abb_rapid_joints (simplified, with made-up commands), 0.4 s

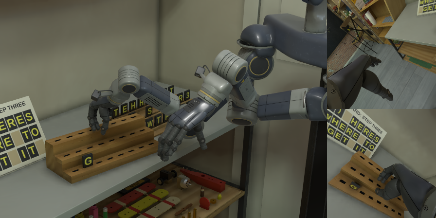R joints 19 49 -23 81 -23 -110 59, 570 -359 140, 3 -7 -100, 33 -94 8, 21, tips 15 28 125, 24 65 125, 6 65 126, -10 40 65, -21 39 59. L joints -56 76 53 104 -60 -98 -32, 505 114 261, 0 0 -100, -100 0 0, 96, tips 15 12 123, 21 -106 124, 4 -106 125, -13 -107 122, -28 -104 102. Torso joints 561. Base. Camera 1078 1220 843, -40 -85 -36, -91 42 2
T_ROB_R: MoveAbsJ [19.0,48.8,-23.3,80.8,-22.6,-109.7,59.2], v10, fine, tool0;
T_ROB_R: g_MoveTo 21.4;
T_ROB_R: Set_thumb [15.5,28.4,124.6];
T_ROB_R: Set_index [24.1,64.5,125.2];
T_ROB_R: Set_middle [6.3,65.0,125.5];
T_ROB_R: Set_ring [-9.6,40.2,65.5];
T_ROB_R: Set_little [-21.4,38.9,59.2];
T_ROB_L: MoveAbsJ [-56.3,76.5,53.0,104.4,-60.3,-98.5,-31.6], v10, fine, tool0;
T_ROB_L: g_MoveTo 96.0;
T_ROB_L: Set_thumb [15.1,12.0,123.1];
T_ROB_L: Set_index [21.1,-105.7,124.2];
T_ROB_L: Set_middle [4.0,-106.2,125.3];
T_ROB_L: Set_ring [-12.5,-106.9,121.5];
T_ROB_L: Set_little [-28.1,-104.4,102.2];
Set_torso [561.4];
Set_base [0.0,0.0,0.0];

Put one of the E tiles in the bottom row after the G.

T_ROB_R: MoveAbsJ [28.6,40.1,-22.6,96.9,-23.0,-111.5,48.6], v300, fine, tool0;
T_ROB_R: g_MoveTo 21.5;
T_ROB_R: Set_thumb [15.5,27.6,124.5];
T_ROB_R: Set_index [24.1,64.6,125.2];
T_ROB_R: Set_middle [6.3,65.1,125.5];
T_ROB_R: Set_ring [-9.6,40.9,64.9];
T_ROB_R: Set_little [-20.8,39.4,59.5];
